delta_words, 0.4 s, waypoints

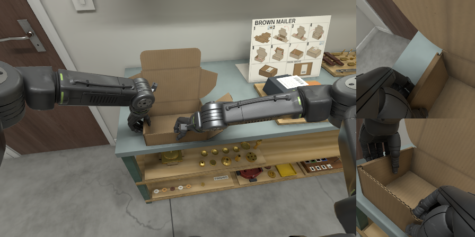R -2 503 348, -32 92 -21, -33 10 94, 0, tips 13 34 103, 19 45 105, 4 44 105, -10 41 101, -23 42 92. L -125 503 407, 38 92 4, 90 -36 -25, 10, tips 15 -30 103, 19 -55 105, 3 -51 104, -10 -50 102, -24 -52 92. Base. Head -8 49. Camera 543, 0 75 66, 100 0 0

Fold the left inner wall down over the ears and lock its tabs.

R right 1 down 4 near 1 tipaway 0t499530483i497479488m500496498r500498499l500500500 L away 1 tipaway 0 open 4t500502500i498499500m501497500r500498500l500497500 B500500500
